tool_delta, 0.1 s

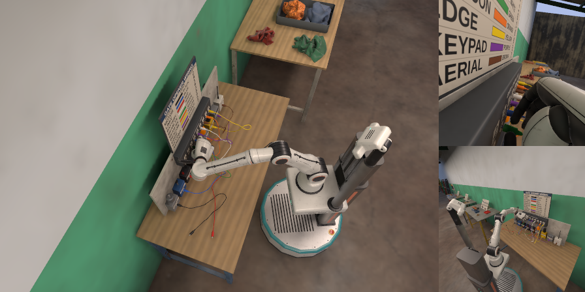R -228 1571 899, -33 83 44, 38 -31 87, 6, tips 24 47 155, 25 87 157, 9 62 104, -14 56 91, -30 56 83. Base. Camera 1819, -5 87 50, 100 5 0

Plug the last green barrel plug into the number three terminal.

R490501498500500500499t500500500i500499500m500500501r500501502l500500501 B500500500
